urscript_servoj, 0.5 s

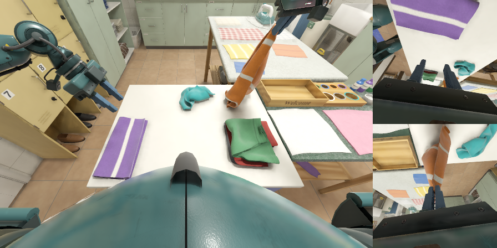R joints 113 45 -97 73 -91 77 20, 633 -305 1174, 50 1 -87, -14 99 -8, 4. L joints 94 66 -90 105 -64 76 -55, 435 229 1031, -2 -48 -88, 100 -4 0, 45. Torso joints 414. Base. Head 0 52. Camera 105 0 1335, 62 0 -78, 0 -100 0
servoj([1.9778, 0.7776, -1.6950, 1.2822, -1.5878, 1.3459, 0.3473]) # right
rq_move(245) # right
servoj([1.6362, 1.1498, -1.5739, 1.8356, -1.1236, 1.3189, -0.9642]) # left
rq_move(150) # left
set_torso([0.414])
set_base([0.000, 0.000, 0.0000])
set_head([-0.0013, 0.9010])

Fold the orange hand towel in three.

servoj([2.1371, 0.7328, -1.6154, 1.2410, -1.6321, 1.4126, 0.2293]) # right
rq_move(255) # right
